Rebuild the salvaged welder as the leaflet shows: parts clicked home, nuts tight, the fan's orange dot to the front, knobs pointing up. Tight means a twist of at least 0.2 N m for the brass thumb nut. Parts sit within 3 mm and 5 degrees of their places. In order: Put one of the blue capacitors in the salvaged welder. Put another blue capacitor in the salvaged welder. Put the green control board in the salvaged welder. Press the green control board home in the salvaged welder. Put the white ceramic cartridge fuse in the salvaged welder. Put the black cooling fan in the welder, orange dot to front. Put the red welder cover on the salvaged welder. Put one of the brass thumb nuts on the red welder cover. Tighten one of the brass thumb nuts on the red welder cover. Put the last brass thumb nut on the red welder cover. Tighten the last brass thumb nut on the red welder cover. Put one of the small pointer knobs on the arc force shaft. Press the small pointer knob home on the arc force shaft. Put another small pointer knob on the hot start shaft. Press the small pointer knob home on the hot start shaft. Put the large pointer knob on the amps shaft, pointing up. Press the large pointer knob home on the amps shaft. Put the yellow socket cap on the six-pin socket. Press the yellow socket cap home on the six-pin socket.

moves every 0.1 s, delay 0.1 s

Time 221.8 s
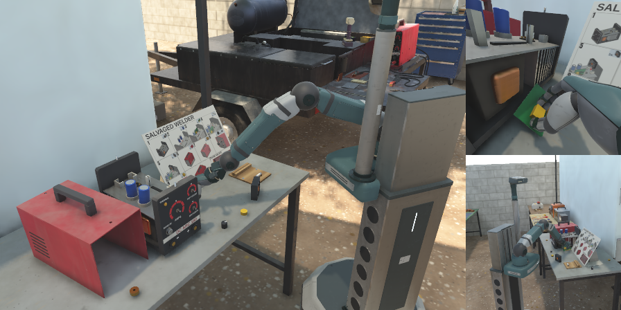C526 R452692530471585456412493546027t515523625i521564626m504565625e561593550

Rt502526492i499486495m500490497
R500499500t502527491i499484494
R502496499i499483494m501490496
R505491498
R507487497500499500500
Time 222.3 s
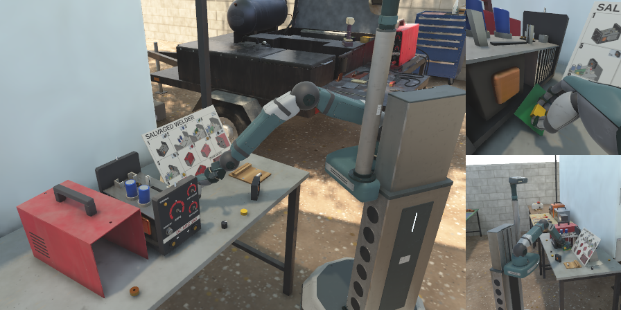C526 R452692530471585456411494546022t515526624i521563625m504564625e561593550

R508485498m500490496
R508484499
R508483500
R510483502
R511483503
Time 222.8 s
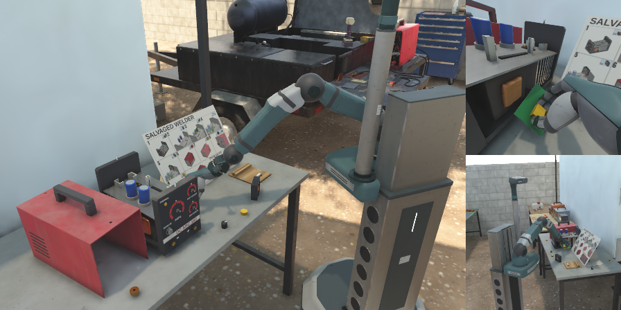C526 R456684530471585456411493545022t515526624i521563625m504563625e565585550

R510481504500501500500
R510482504
R507488503
hold
hold
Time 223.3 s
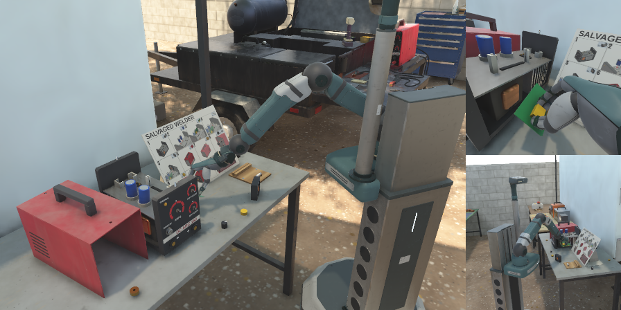C526 R461676531470585456412493546022t515526624i521563625m504563625e570577551

hold
R510490498497502503500
R520479496493504506500
R528470495490505509500
R532466494488506510500
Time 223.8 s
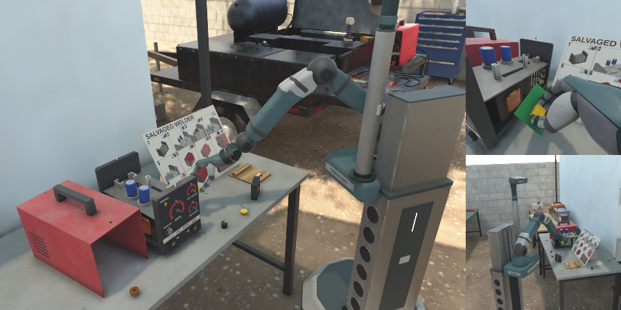C526 R467670530464580452414491550022t515526624i521563625m504563625e573573551

R534465493487506510500
R534465493486505510500
R532468493487504510500
R528472493488503509500
R522477494490502507500
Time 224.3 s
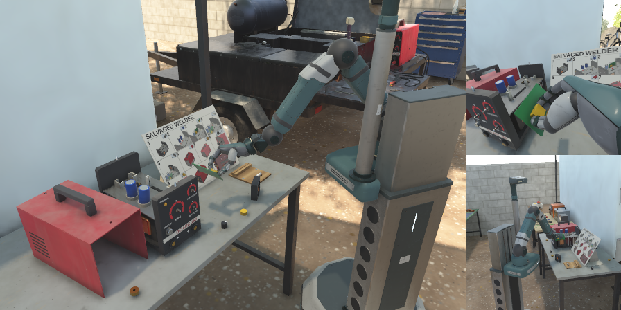C526 R483651527446558439421489560022t515526624i521563625m504563625e589558551

R517482495493501505500
R509490497496500503500
hold
R500500499
hold
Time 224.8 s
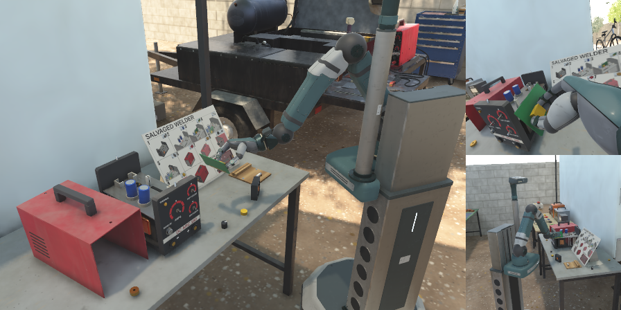C526 R489645526441549436423489562022t515526624i521563625m504563625e595554551

B500500499
B504500493
B509500484
B510500481
B506500488
hold
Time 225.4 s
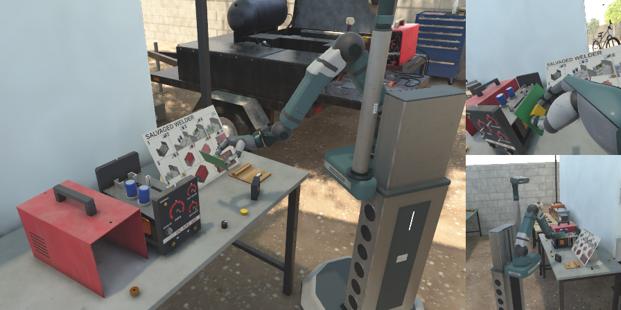C526 R488645532440549437424489564022t515526624i521563625m504563625e595554555

R501500499500500500500
hold
hold
hold
R485499493496500503500
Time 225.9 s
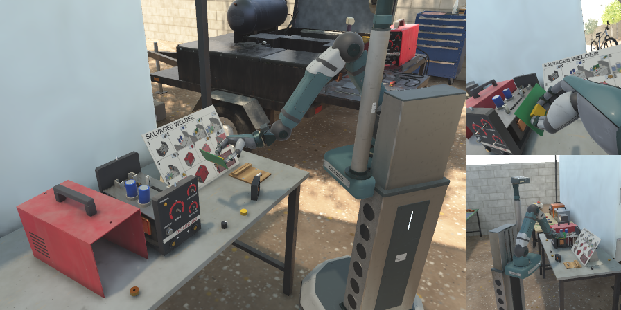C526 R487645535439549438425490565022t515526624i521563625m504563625e594554556

R468498486491500506500
R454498479488500509500
R448497477486500510500
R445496476485500511500
R445496476484499511500
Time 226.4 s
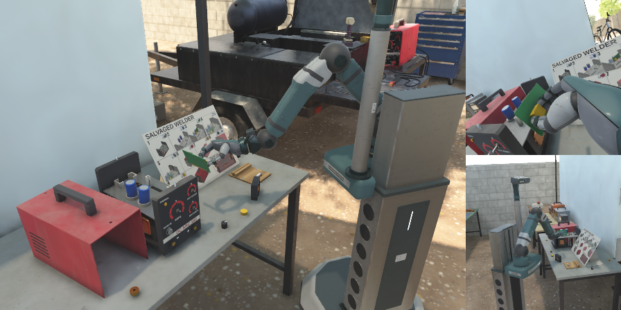C526 R470643526434532432426492567022t515526624i521563625m504563625e582564552

R449498479485499509500
R454499482487499508500
R464502487490499507500
R475505490492499505500
R485508494495500503500
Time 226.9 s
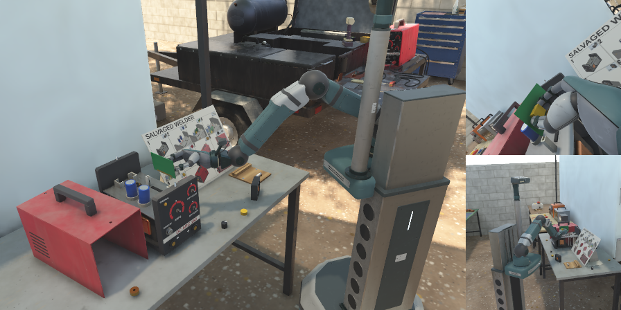C526 R445642515433504426426497567022t515526624i521563625m504563625e566585547

R492510498497500502500
R497507500
hold
hold
hold
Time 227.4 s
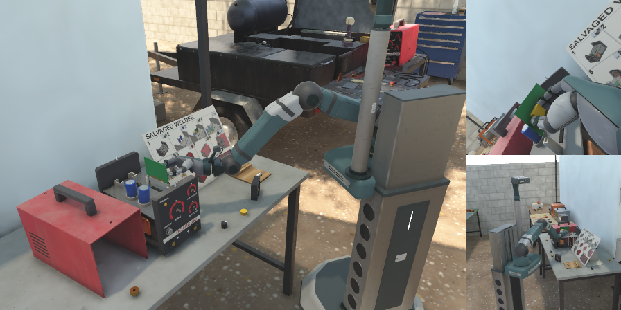C526 R440645513433498426426498567022t515526624i521563625m504563625e562592546

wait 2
R501501501
R501503501
R501505501
R501505501
R501505500
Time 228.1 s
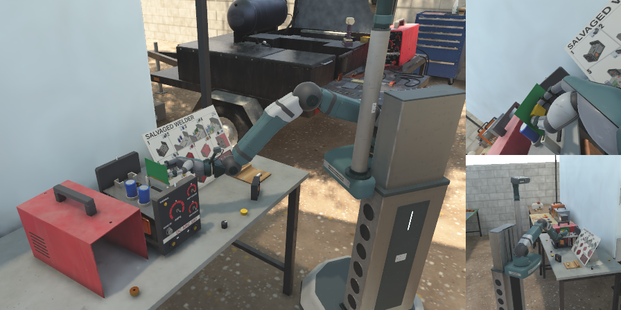C526 R440646514433498426426498567022t515526624i521563625m504563625e562593546

R500505500
R500506500
R500506500
R500505500
R501504500
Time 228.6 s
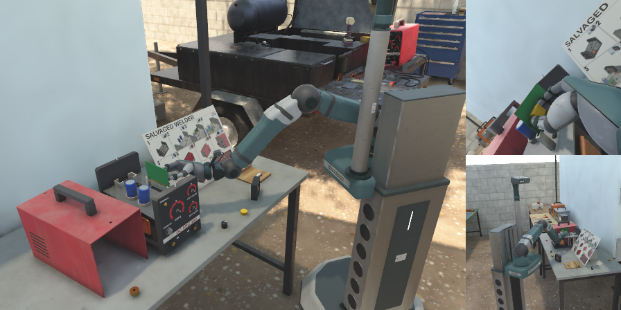C526 R440650514433498426426498567022t515526624i521563625m504563625e561595546

R501505500
R500506500
R500506500
R500505500
R500505501
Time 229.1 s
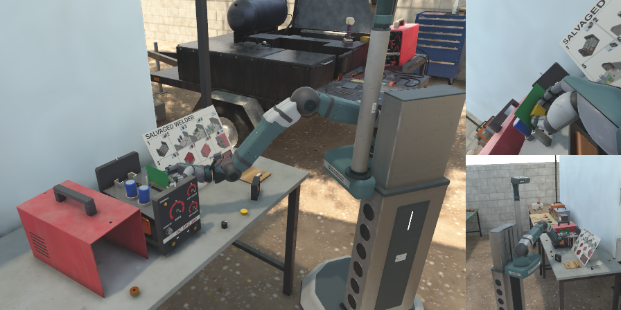C526 R440653514433498426426498567022t515526624i521563625m504563625e560597545

R500505501
R500505500
R500506500
R500506500501500500500
hold
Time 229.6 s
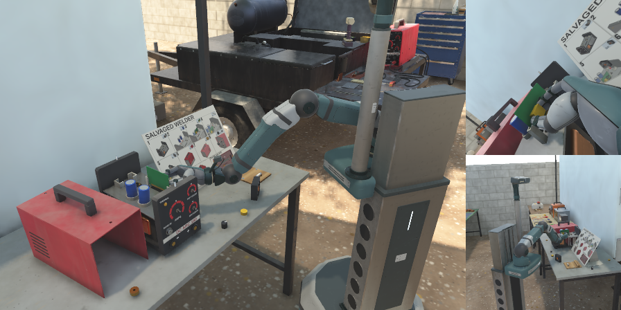C526 R440655514433498426426498567022t516526624i521563625m504563625e559599545

hold
R501502499500500500500t500515496i500490497m500493497
R501501500t500503500i500498500m500499500
Rt500498500i500501500m500502500
Rt500496500i500503500m500504500
